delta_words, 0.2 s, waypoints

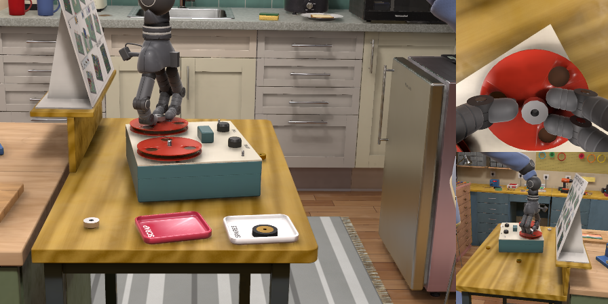R -142 412 1576, 0 100 0, 39 0 92, 27, tips 0 -26 158, 15 24 160, -15 24 160. Base. Camera 512, 1 29 96, 100 -2 0

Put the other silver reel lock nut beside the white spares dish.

R left 2 away 1 cw 26 close 1t500500500i500500500m500500500 B500500500
